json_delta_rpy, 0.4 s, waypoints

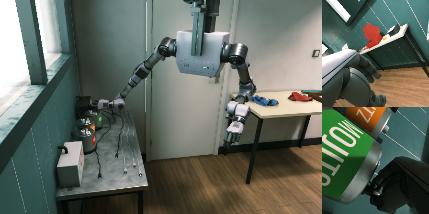R 187 -782 181, 15 -99 -1, 97 15 18, 9, tips 10 38 123, 22 62 127, 5 62 127, -12 43 55, -28 40 51. L 291 283 201, 32 -1 -95, -94 14 -32, 34, tips 15 -23 124, 23 -72 125, 5 -72 125, -11 -40 66, -27 -38 60. Base. Camera 1453 437 878, -83 -41 -38, -45 89 3

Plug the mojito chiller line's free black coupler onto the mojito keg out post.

{"right": {"position": {"x": -0.1, "y": 1.0, "z": -0.8}, "grip": 0.00, "thumb": {"thumb_x": 5.2, "thumb_y": -0.8, "thumb_z": -1.9}, "index": {"index_x": 0.0, "index_y": -1.1, "index_z": -3.0}, "middle": {"middle_x": 0.0, "middle_y": 0.3, "middle_z": -3.5}, "ring": {"ring_x": 0.0, "ring_y": -2.6, "ring_z": 6.2}, "little": {"little_x": 1.0, "little_y": -2.1, "little_z": 6.1}}, "left": {"position": {"x": -0.4, "y": 0.2, "z": -0.4}, "rotation": {"roll": -0.3, "pitch": 0.7, "yaw": 0.2}, "thumb": {"thumb_x": -0.1, "thumb_y": -0.1, "thumb_z": 0.0}, "index": {"index_x": 0.1, "index_y": -0.8, "index_z": 0.5}, "middle": {"middle_x": 0.0, "middle_y": 0.2, "middle_z": -0.1}, "ring": {"ring_x": -0.2, "ring_y": 0.0, "ring_z": 0.3}, "little": {"little_x": -0.3, "little_y": 0.1, "little_z": 0.1}}, "base": {"forward": 0.0, "left": -0.1, "turn_left": 0.0}}
